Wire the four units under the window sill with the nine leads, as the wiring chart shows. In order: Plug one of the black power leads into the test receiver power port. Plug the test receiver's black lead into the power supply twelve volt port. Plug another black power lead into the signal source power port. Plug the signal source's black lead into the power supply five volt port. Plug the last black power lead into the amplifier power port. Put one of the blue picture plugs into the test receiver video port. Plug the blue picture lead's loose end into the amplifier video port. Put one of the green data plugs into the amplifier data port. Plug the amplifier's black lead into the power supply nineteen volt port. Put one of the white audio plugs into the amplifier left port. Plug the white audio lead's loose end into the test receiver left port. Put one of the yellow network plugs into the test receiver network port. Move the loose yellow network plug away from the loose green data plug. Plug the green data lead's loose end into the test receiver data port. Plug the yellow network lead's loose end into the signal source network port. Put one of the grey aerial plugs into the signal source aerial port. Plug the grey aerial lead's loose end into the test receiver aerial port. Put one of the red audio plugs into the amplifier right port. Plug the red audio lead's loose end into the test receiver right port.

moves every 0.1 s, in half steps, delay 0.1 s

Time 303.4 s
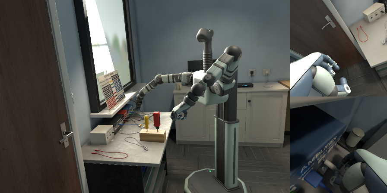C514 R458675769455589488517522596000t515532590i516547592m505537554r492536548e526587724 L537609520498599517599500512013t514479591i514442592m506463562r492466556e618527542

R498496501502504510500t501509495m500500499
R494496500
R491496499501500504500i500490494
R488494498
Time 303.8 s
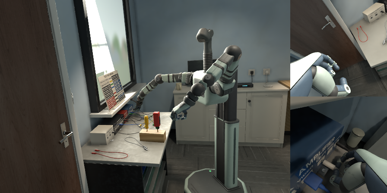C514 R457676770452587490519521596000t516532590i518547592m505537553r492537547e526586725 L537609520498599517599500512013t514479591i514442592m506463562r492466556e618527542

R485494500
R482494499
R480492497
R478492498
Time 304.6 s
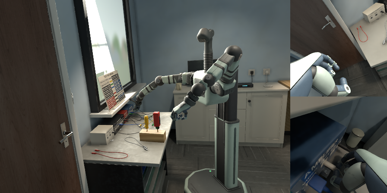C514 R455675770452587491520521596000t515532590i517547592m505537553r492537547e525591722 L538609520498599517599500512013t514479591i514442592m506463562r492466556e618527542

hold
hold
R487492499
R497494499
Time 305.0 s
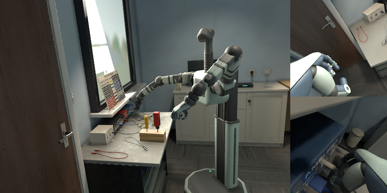C514 R455675770452587491520521596000t515532590i516547592m505537553r492537547e525590723 L538609520498599517599500512013t514479591i514442592m506463562r492466556e618527542

R497496499t500505497i500494496m500500502r500499502
Rt500498500i499501499m500500505r500498505
Rt500492502i499507500
Rt500491502i499508500m500500504r500498506
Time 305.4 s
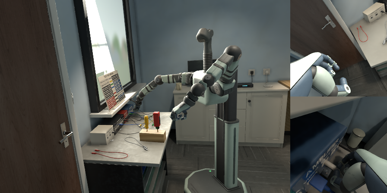C514 R454675770451586490518521596001t515530590i515550592m505537557r492535551e525589723 L537609520498599517599500512013t514479591i514442592m506463562r492466556e618527542

R502498499t500493501i499507500m500500505
Rt499497500i499503500r500500503
Rr500500502
Ri500499500
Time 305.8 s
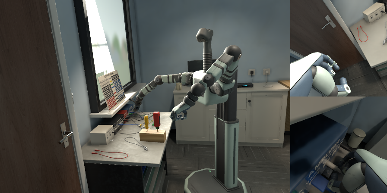C514 R454675770451586490518521596010t514524591i514556592m505537561r492534555e525588723 L537609520498599517599500512013t514479591i514442592m506463562r492466556e618527542

hold
R504496499
R513488499
R524480501
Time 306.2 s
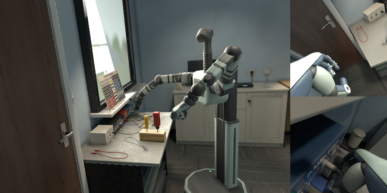C514 R455674770451587490518521596010t514523591i514555592m505537562r492534556e526586724 L537609520498599517599500512013t514479591i514442592m506463562r492466556e618527542

R528474500
R533472496
R545468493
R556464488
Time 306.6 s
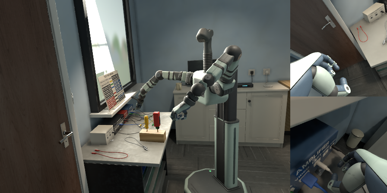C514 R461669769451586490518521596010t514523591i514555592m505537562r492534556e528578728 L537609520498599517599500512013t514479591i514442592m506463562r492466556e618527542

R562460484
R564460483
R555468487
R539478491
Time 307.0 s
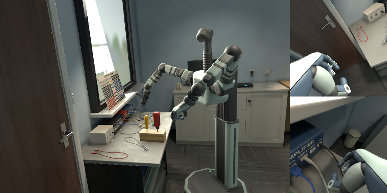C514 R475661766451586490518521596010t514523591i514555592m505537562r492534556e536564735 L537609520498599517599500512013t514479591i514442592m506463562r492466556e618527542

R521488494
hold
hold
hold
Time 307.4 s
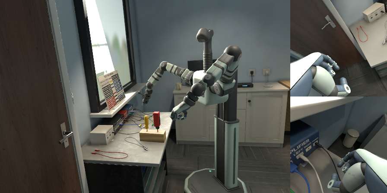C514 R478659765451586490518521596010t514523591i514555592m505537562r492534556e540560737 L537609520498599517599500512013t514479591i514442592m506463562r492466556e618527542

B500501500
B504507500
B511518500
B519531500
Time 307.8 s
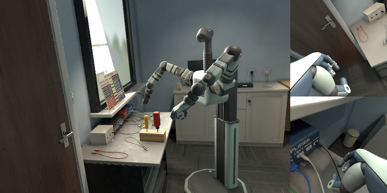C514 R478660763451586490518522596010t514523591i514555592m505537562r492534556e539560736 L537608519498599516599500512013t514479591i514442592m506463562r492466556e618527541

B524541501
B528547501
B529549501
B528548500
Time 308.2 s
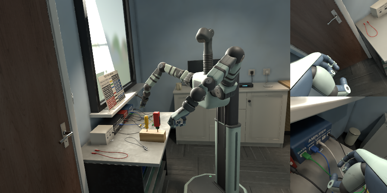C514 R472659740451587490518521596010t514523591i514555592m505537562r492534556e534560717 L532610496498598517599500512013t514479591i514442592m506463562r492466556e613528522

B525542500
B520533500
B513521500
B505508500
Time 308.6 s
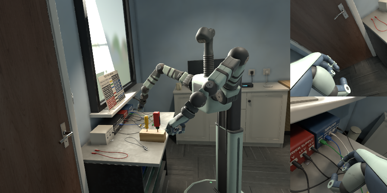C514 R467659721451587490518521596010t514523591i514555592m505537562r492534556e529560696 L527610476498598517599500512013t514479591i514442592m506463562r492466556e609527501

hold
hold
hold
hold
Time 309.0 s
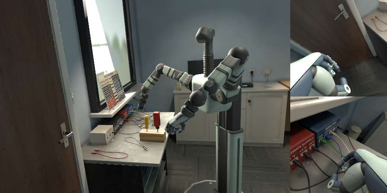C514 R468660722451586490518522596010t514523591i514555592m505537562r492534556e529560694 L527608478498599517599500512013t514479591i514442592m506463562r492466556e608527499

hold
hold
hold
hold
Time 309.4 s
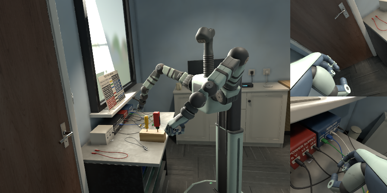C514 R467659720451587490518521596010t514523591i514555592m505537562r492534556e529560694 L527609476498598517599500512013t514479591i514442592m506463562r492466556e608527499

hold
R517492484504482500500
R534486467507462501500
R544486448510450503500
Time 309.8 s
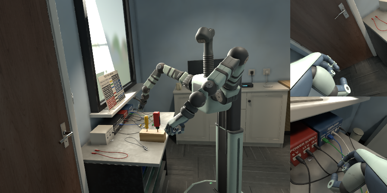C514 R471658717452587486504518598010t514523591i514555592m505537562r492534556e533556696 L527609476498599517599500512013t514479591i514442592m506463562r492466556e608527499

R547492434512442504500
R544500422512436504500
R539508415510436504500
R536516412507438508500
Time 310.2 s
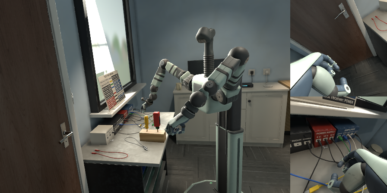C514 R479658703459587474464510593010t514523591i514555592m505537562r492534556e537551697 L527609476498599517599500512013t514479591i514442592m506463562r492466556e608527499

R538524412507440508500
R535534415506446509500e504548531
R531544421504452509500e505570539
R525550434502468506500e507582538
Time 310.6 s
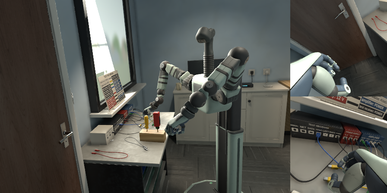C514 R487664683467587463428502569010t514523591i514555592m505537562r492534556e539556701 L527609476498599517599500512013t514479591i514442592m506463562r492466556e608527499

R517552452501486502500
R512550471
R507542486
R504520494
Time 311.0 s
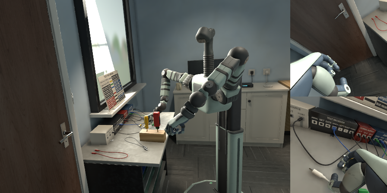C514 R490676673470587460421500561010t514523591i514555592m505537562r492534556e541574709 L527609476498599517599500512013t514479591i514442592m506463562r492466556e608527499

R502504499
hold
hold
R499510487
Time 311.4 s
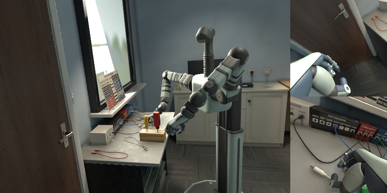C514 R490677673470587460421500561010t514523591i514555592m505537562r492534556e543578710 L527609476498599517599500512013t514479591i514442592m506463562r492466556e608527499

R497520477501500502500
R496524484e495538498
R496522489e474520484
R496520489e465510477
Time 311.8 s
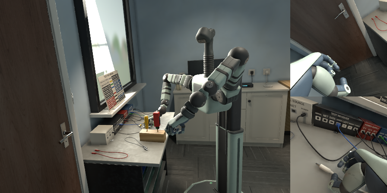C514 R489682670469587461421499561010t514523591i514555592m505537562r492534556e543585711 L527609477498599517599500512013t514479591i514442592m506463562r492466556e608528499

R496520491e462508476
R500514494e479508485
Re494504496
hold
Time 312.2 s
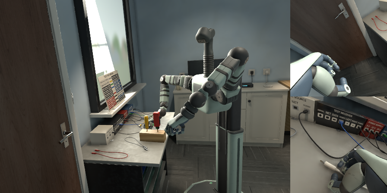C514 R488686668469587461421500561010t514523591i514555592m505537562r492534556e537587707 L527609476498599517599500512013t514479591i514442592m506463562r492466556e608527499

hold
hold
R500500500
R500502500
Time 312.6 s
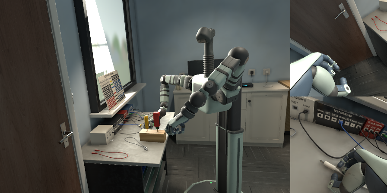C514 R488685668469587461421500561010t514523591i514555592m505537562r492534556e537587707 L527609476498599517599500512013t514479591i514442592m506463562r492466556e608527499

R503504501
R503504501
R503506501t500501500
Rt500501500i500498500
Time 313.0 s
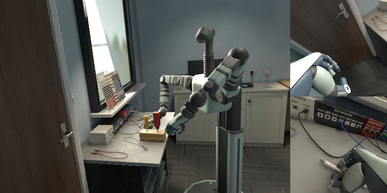C514 R488686668469586460421500561010t514524590i514555592m505537562r492534556e536587706 L527609476498599517599500512013t514479591i514442592m506463562r492466556e608527499

Rt500504500i500495500
hold
Ri501495500
Ri501495500
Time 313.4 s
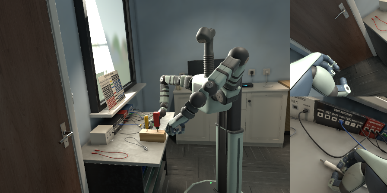C514 R488686668469586460421500561004t515527590i515551591m505537562r492534556e536587706 L527609476498599517599500512013t514479591i514442592m506463562r492466556e608527499

R503502501t499502501
Ri500496501
R501504502t499503500i500496500
Rt499504500i500495500
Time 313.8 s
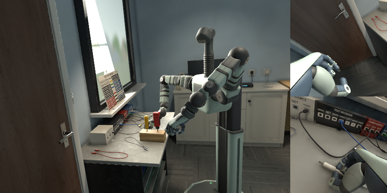C514 R488686668469586460421500561001t515528590i516546592m505537562r492534556e536587706 L527609476498599517599500512013t514479591i514442592m506463562r492466556e608527499

Rt500500499i500499499
Rt500503499i501497498m500500499r500500498
Rt500505497i501495496m500500497
Rt500505498r500500497
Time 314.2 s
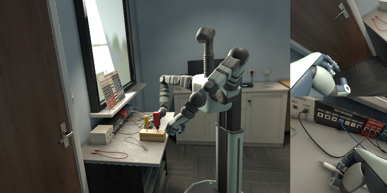C514 R488686668469586460421500561001t515528590i516545591m506537561r492534555e536587706 L527609476498599517599500512013t514479591i514442592m506463562r492466556e608527499

R503502501t500506498m500500497
Ri501495498m500500497r500500498
R503504503
Rm500500497r500500498
hold
R503504501m500500498r500500498
